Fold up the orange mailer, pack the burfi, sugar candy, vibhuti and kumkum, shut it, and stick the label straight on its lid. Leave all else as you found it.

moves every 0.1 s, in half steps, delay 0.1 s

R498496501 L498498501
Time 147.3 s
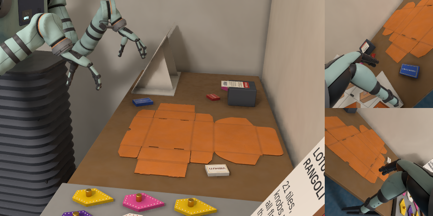C522 R441588519500600500598500480080t513490603i518589604m503589605e358579498 L471588615500600500402500520080t513510603i518411604m503411605e405596648

E510500
E535500
L498496504 E566499
E587499
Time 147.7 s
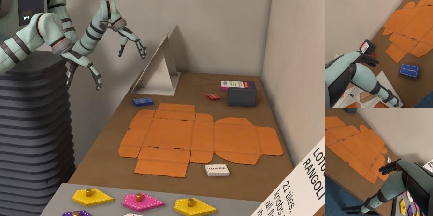C522 R441588519500600500598500480080t513490603i518589604m503589605e358579497 L471588615500600500402500520080t513510603i518411604m503411605e405596648

E589499
E568499
hold
hold
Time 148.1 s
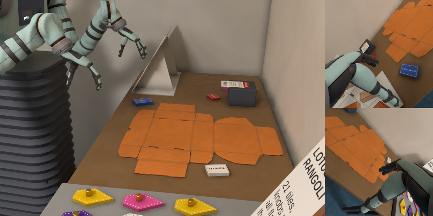C522 R441588519500600500598500480080t513490603i518589604m503589605e358579497 L471588615500600500402500520080t513510603i518411604m503411605e405596648

hold
hold
hold
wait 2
Le506500509
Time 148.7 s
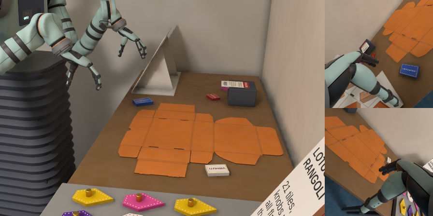C522 R441588519500600500598500480080t513490603i518589604m503589605e358579497 L471588615500600500402500520080t513510603i518411604m503411605e405596648

Le517500523
Le522500530
hold
hold
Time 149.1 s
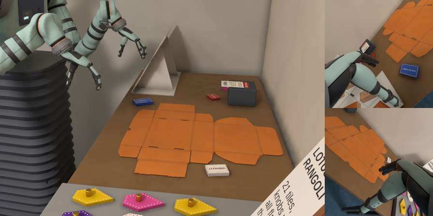C522 R441588519500600500598500480080t513490603i518589604m503589605e358579497 L471588615500600501402500520080t513510603i518411604m503411605e408596652

hold
B500498500
B501491501
R498498502 B503481502
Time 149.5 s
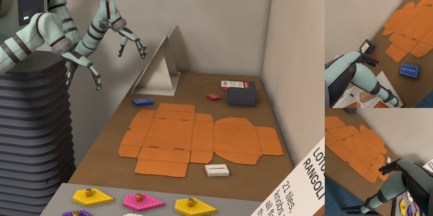C522 R441587519500600500598500480080t513490603i518589604m503589605e358579497 L471588615500600500402500520080t513510603i518411604m503411605e408596652

B505470504
B507460505
B509451506
B510444506
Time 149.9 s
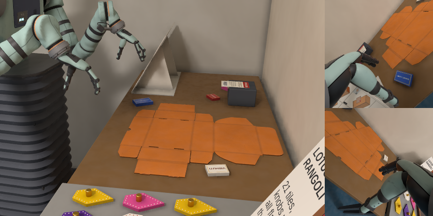C522 R442587505500600500598500481080t513490603i518589604m503589605e359579485 L471588602500600500402500519080t513510603i518411604m503411605e407596640

B510439507
B510436508
B511436508
B511438507
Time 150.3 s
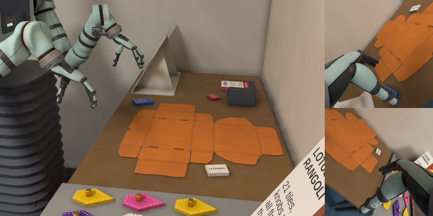C522 R443588479500600500599500483080t513490603i518589604m503589605e361579458 L470588576500600500401500517080t513510603i518411604m503411605e406596615

B510441506
B509447506
B507455506
B506464504
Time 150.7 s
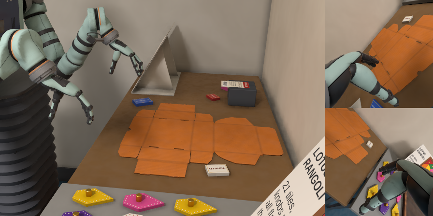C522 R445588455500600501599500485080t513490603i518589604m503589605e364579432 L470588552500600501401500515080t513510603i518411604m503411605e405596590

B504475503
B502486502
hold
hold
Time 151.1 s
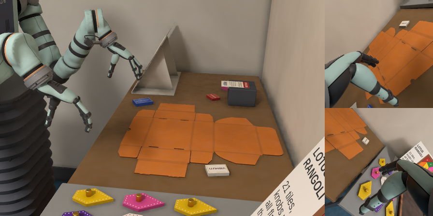C522 R446588446500600500599500486080t513490603i518589604m503589605e365579420 L470588544500600501401500514080t513510603i518411604m503411605e405596579

hold
hold
hold
hold
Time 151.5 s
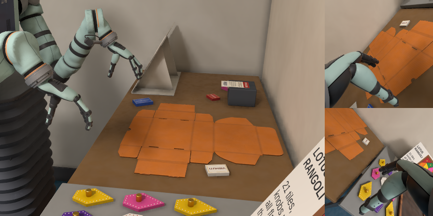C522 R446587447500600500599500486080t513490603i518589604m503589605e365579420 L470588545500600500401500514080t513510603i518411604m503411605e405596578

hold
hold
R499496504 L499498504
R498506502e497486480 L498506502e512508516
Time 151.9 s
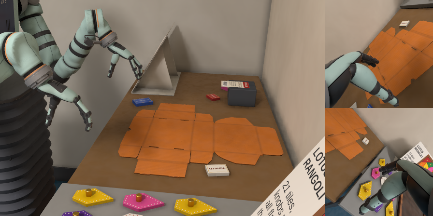C522 R446588447500600500599500486080t513490603i518589604m503589605e365579420 L470588545500600500401500514080t513510603i518411604m503411605e405596578

R498522500e494472458 L498522500e527522535
R500536500e497476452 L500538500e532536542
R500546502500500502500e498482458 L500548502500500502500e535542546
R500550502e499488466 L501552504e533540548
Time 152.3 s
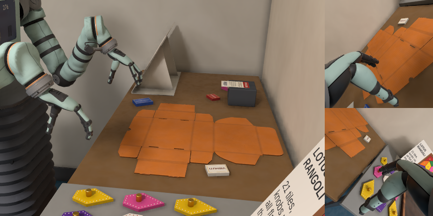C522 R446595447499600500599501486080t513490603i518589604m503589605e364575414 L470595544500600501401500514080t513510603i518411604m503411605e409600585

R498542502e500496474 L498542502e529538534
R496534503e503498477 L498534502e527538522
R496532503e505498479 L498534502e527538520
R498532500e507494479 L498534502e532534526
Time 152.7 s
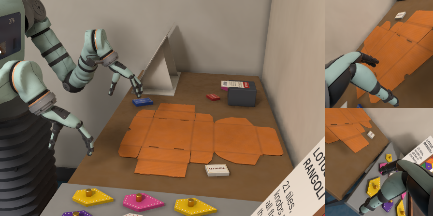C522 R446605447499600500599501486080t513490603i518589604m503589605e364573407 L470605545499600501401499514080t513510603i518411604m503411605e416609593

R500528500500500498500e507486479 L498528502e538530527
R498518502e509474479 L498516502498500498500e536530513
R496502503e508466485 L496502503e521518503
R496494503e503478494
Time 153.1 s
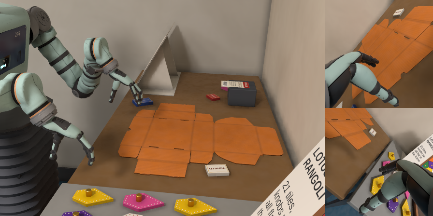C522 R446611447500600500599500486080t513490603i518589604m503589605e366570402 L470611545500600500401500514080t513510603i518411604m503411605e423617597

hold
hold
hold
R541500517 L536500523
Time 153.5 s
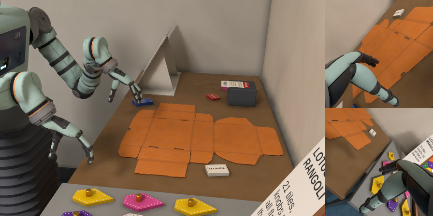C522 R446610447500600500599500486080t513490603i518589604m503589605e366566402 L470611545500600500401500514080t513510603i518411604m503411605e423617597

R582502535t500508502i500495501m500497500 L571500547500500502500t500492502i500505501m500503500
R599502545500500502500t500502501i500498501m500498500 L587502557t500498501i500502501m500502500
R597500545t500504501i500495501m500495500 L587502557500500502500t500496501i500505501m500505500
R593498544500500500500t500503500i500496500m500495500 L582500555t500497500i500504500m500505500
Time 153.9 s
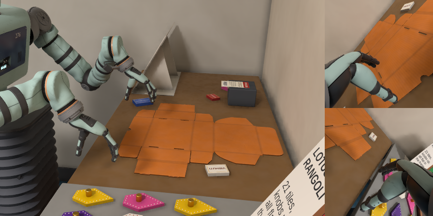C522 R463611454498600501599502486080t513494604i518586605m503587605e383576406 L485612554498600501401498514080t513506604i518414605m503413605e429612606

R591498542500498500500t500505500i500495500m500495500 L580498555498500500500t500495500i500505500m500505500
R591500542t500504500i500497500m500495500 L580498556498500500500t500496500i500503500m500505500
R593500542500500500500t500509501i500495501 L582498555500500500500t500491501i500505501
R595500541t500501500i500498500m500498500 L582500555t500499500i500502500
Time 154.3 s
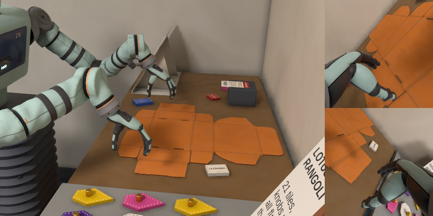C522 R484612463497600501599503486069t513499605i518580606m503581605e403582417 L503612565496600501401496514069t513501605i518420606m504419605e435604614

R595500541500500500500t500503500i500497500m500495500 L582500555500500500500t500497500i500503500m500505500
R593500542m500495500 L582500555i500502499m500505500
R593500542500500498500t500502500i500497500m500495500 L582498555500500500500t500498500i500503500m500505500
R593500542500500500500t500503500i500497500m500495500 L582498553t500497500i500504500m500505500
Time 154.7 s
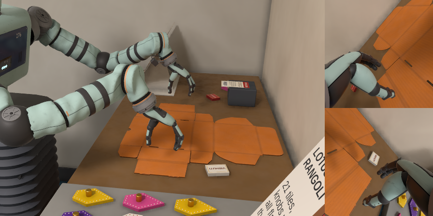C522 R505612471495600501599505486061t513503605i518577606m504576605e420582432 L522613577494600501401494514061t513497605i518424605m504424605e441596616

R586500539i500497500 L576500550i500504500m500503500
R550500523i500497500m500498500 L545498532
R513498508t500503500i500498500m500498500 Lt500497500i500502500m500502500
Rt501516499i500490500m500494499 Lt500485499i500509499m500506499
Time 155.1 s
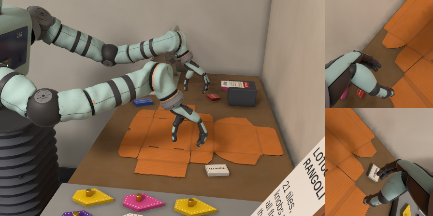C522 R520613478494600501599506486055t513505605i518573606m504572605e432577448 L535613585494600501401494514054t513495605i518428605m504427605e447587613

Rt500501500i500499500m500501500 L496496499t500499500i501500500m499500500
R498498498t500510499i500493499m500498500 Li500498500m500498500
Rt499493500i500504500m500503501 Li500495500
Ri500504500m500502500
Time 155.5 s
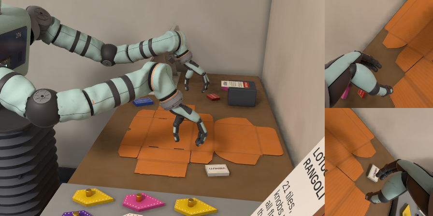C522 R520613478495600501599505486042t513514605i518567605m504570605e432578448 L535613585495600501401495514050t513492605i518429605m503429605e447587614

Re499522522
Re497540539
Re498542545
R498498500e499538549
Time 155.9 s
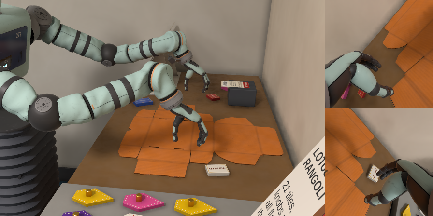C522 R520613478495600501599505486052t512507605i518572606m504572605e432582452 L535613585495600501401495514053t513493605i518428605m504428605e447587614

Re499532551
Re499526553
Re500518542
hold
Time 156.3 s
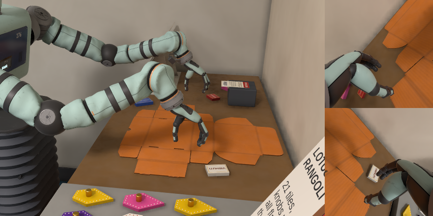C522 R520613478494600501599506486053t512507605i518572606m504572605e431590462 L535613585495600501401495514053t513493605i518428605m504428605e447587614

hold
hold
Le503504481
L498496498e501514464
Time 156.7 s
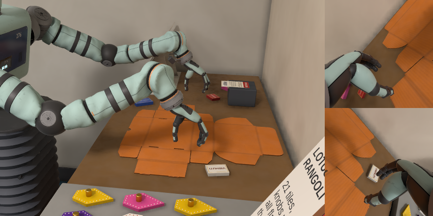C522 R520613478495600501599505486053t512507605i518572606m504572605e431591465 L535613585495600501401495514053t513493605i518428605m504428605e447587614

Le500518456
Le501518451
Le500512460
hold
